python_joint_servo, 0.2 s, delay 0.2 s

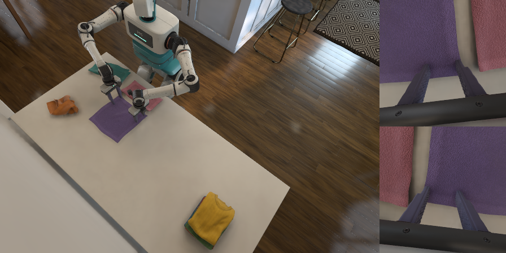R joints 94 4 -101 76 -82 75 -19, 474 59 818, 0 10 -99, 100 -1 0, 56. L joints 98 54 -106 98 -82 75 -48, 475 267 817, 0 -11 -99, -100 1 0, 56. Torso joints 282. Base. Camera 944 901 2128, -42 -23 -88, -61 79 9
right.servo_j([1.636, 0.065, -1.766, 1.326, -1.427, 1.305, -0.325])
right.gripper.move(0.056)
left.servo_j([1.707, 0.947, -1.855, 1.715, -1.437, 1.316, -0.844])
left.gripper.move(0.056)
torso.move(0.282)
base.move(0.000, 0.000, 0.000)

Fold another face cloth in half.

right.servo_j([1.653, 0.056, -1.741, 1.261, -1.395, 1.347, -0.388])
right.gripper.move(0.053)
left.servo_j([1.724, 0.920, -1.835, 1.662, -1.406, 1.356, -0.864])
left.gripper.move(0.053)
